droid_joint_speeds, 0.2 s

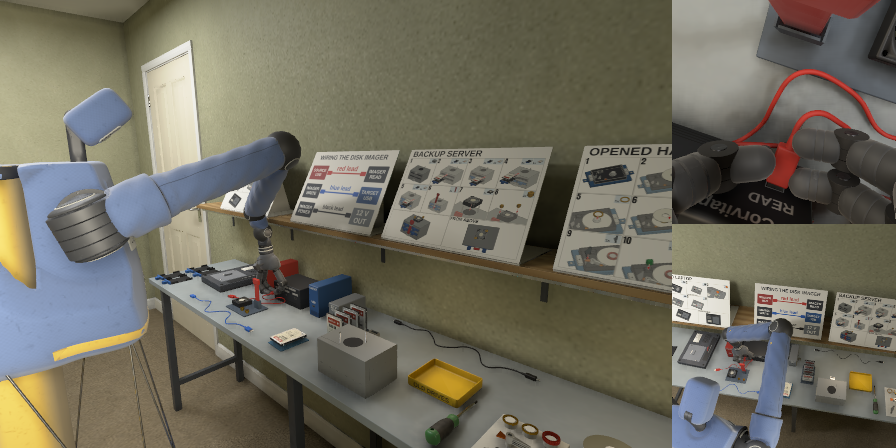R joints 109 -11 -122 95 -59 12 76, 657 234 38, 9 -8 -99, -47 88 -11, 10, tips 0 -17 158, 15 15 160, -15 14 161. Torso joints 620. Base. Camera 142 -1267 621, 47 86 -18, 87 -48 -3

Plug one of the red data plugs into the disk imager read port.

[0.00, 0.00, 0.00, 0.00, 0.00, 0.00, 0.00, 0.86, 0.000, -0.025, 0.005, 0.000, 0.029, 0.001, 0.000, 0.030, 0.005, 0.000, 0.000, 0.000, 0.00]
